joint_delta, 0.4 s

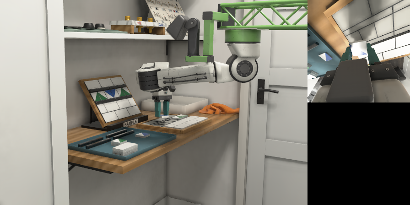R joints -36 82 87 96 -82 -98 -49, 784 -97 76, -4 6 -100, -19 -98 -5, 48. Torso joints 395. Base. Camera -282 1457 438, 58 -80 -16, -81 -58 1

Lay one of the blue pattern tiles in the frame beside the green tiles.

R556508503473504503656491 B500500500
